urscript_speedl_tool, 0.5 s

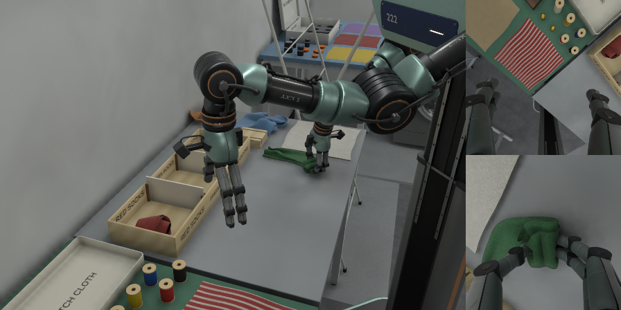R 258 776 1292, -8 97 24, 32 25 -91, 33, tips 0 -26 145, 12 25 146, -12 24 147. L -28 488 700, 0 100 0, -38 0 93, 126, tips 0 75 145, 12 -74 147, -12 -74 147. Base. Camera 800, -1 50 87, 100 1 0

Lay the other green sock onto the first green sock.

speedl(in_tool([0.001, 0.000, -0.002, 0.35, 0.01, 0.00]), a=5) # right
rq_move(227) # right
set_thumb([0.000, 0.017, -0.006]) # right
set_index([0.000, -0.012, -0.004]) # right
set_middle([0.000, -0.016, -0.004]) # right
speedl(in_tool([0.000, 0.000, 0.000, 0.00, 0.00, 0.00]), a=5) # left
rq_move(0) # left
set_thumb([0.000, 0.000, 0.000]) # left
set_index([0.000, 0.000, 0.000]) # left
set_middle([0.000, 0.000, 0.000]) # left
set_base([0.000, 0.000, 0.000])
